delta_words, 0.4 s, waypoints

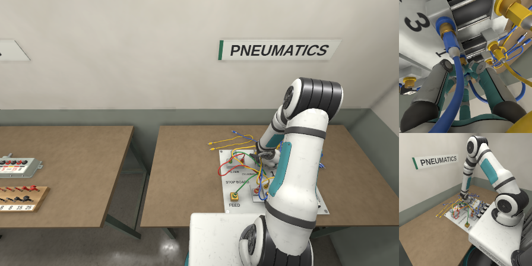R 435 847 486, 53 83 19, 78 -56 29, 7, tips 0 -6 140, 9 -2 145, 10 8 145, -11 10 144, -10 -2 145. Base. Camera 933, 0 77 64, 100 0 0

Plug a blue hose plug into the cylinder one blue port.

R right 1 down 10 tipaway 0 open 29t500525478i456514448m471465451r527467456l544512449 B500500500
